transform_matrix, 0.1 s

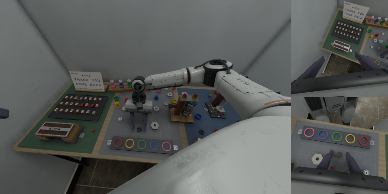R 371 -102 835, -33 18 -93, 49 87 0, 55. L 428 320 1138, 37 0 -93, 0 -100 0, 128. Base. Head -25 48. Camera 141 -33 1357, 61 -28 -74, -42 -91 0
right matrix: -0.810 0.486 -0.327 0.371 0.452 0.874 0.179 -0.102 0.373 -0.003 -0.928 0.835; gripper: 0.055
left matrix: 0.928 -0.001 0.373 0.428 -0.001 -1.000 -0.002 0.320 0.373 0.002 -0.928 1.138; gripper: 0.128
base: 0.000 0.000 0.000
head: -0.438 0.837

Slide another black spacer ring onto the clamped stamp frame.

right matrix: -0.809 0.487 -0.330 0.372 0.452 0.874 0.181 -0.101 0.377 -0.003 -0.926 0.827
left matrix: 0.928 -0.001 0.373 0.428 0.000 -1.000 -0.002 0.320 0.373 0.002 -0.928 1.138
head: -0.437 0.837
